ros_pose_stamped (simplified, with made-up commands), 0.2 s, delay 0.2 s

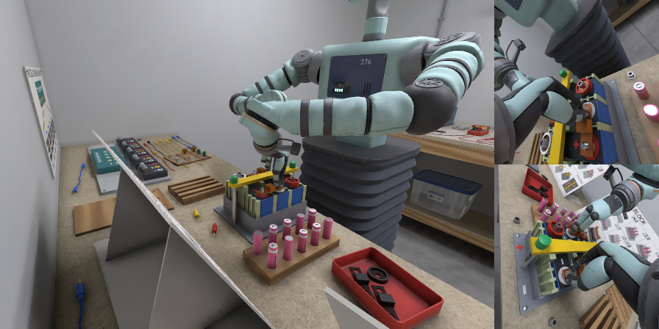R 368 -55 121, -1 -1 -100, 79 61 -1, 4, tips 11 28 104, 13 52 105, 5 37 57. L 423 50 120, -1 -1 -100, 88 48 -1, 2, tips 14 -29 104, 13 -50 105, 5 -37 55. Base. Camera 832 476 378, -55 -76 -34, -81 58 2
right_pose: {position: {x: 0.3681, y: -0.0548, z: 0.1215}, orientation: {x: -0.443, y: -0.897, z: 0.005, w: 0.003}}
right_gripper: {position: 0.0037}
right_thumb: {thumb_x: 0.0108, thumb_y: 0.0281, thumb_z: 0.1040}
right_index: {index_x: 0.0131, index_y: 0.0517, index_z: 0.1050}
right_middle: {middle_x: 0.0052, middle_y: 0.0369, middle_z: 0.0571}
left_pose: {position: {x: 0.4235, y: 0.0496, z: 0.1204}, orientation: {x: -0.511, y: -0.860, z: 0.005, w: 0.003}}
left_gripper: {position: 0.0023}
left_thumb: {thumb_x: 0.0138, thumb_y: -0.0287, thumb_z: 0.1042}
left_index: {index_x: 0.0135, index_y: -0.0500, index_z: 0.1051}
left_middle: {middle_x: 0.0053, middle_y: -0.0372, middle_z: 0.0549}
base: {forward: 0.0000, left: 0.0000, turn_left: 0.000}

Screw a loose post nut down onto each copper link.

right_pose: {position: {x: 0.3690, y: -0.0551, z: 0.1223}, orientation: {x: -0.014, y: -1.000, z: 0.003, w: 0.001}}
right_gripper: {position: 0.0071}
right_thumb: {thumb_x: 0.0113, thumb_y: 0.0260, thumb_z: 0.1040}
right_index: {index_x: 0.0131, index_y: 0.0537, index_z: 0.1049}
right_middle: {middle_x: 0.0051, middle_y: 0.0369, middle_z: 0.0577}
left_pose: {position: {x: 0.4226, y: 0.0500, z: 0.1204}, orientation: {x: -0.224, y: -0.975, z: -0.003, w: 0.002}}
left_gripper: {position: 0.0061}
left_thumb: {thumb_x: 0.0132, thumb_y: -0.0258, thumb_z: 0.1035}
left_index: {index_x: 0.0136, index_y: -0.0536, index_z: 0.1052}
left_middle: {middle_x: 0.0053, middle_y: -0.0371, middle_z: 0.0565}
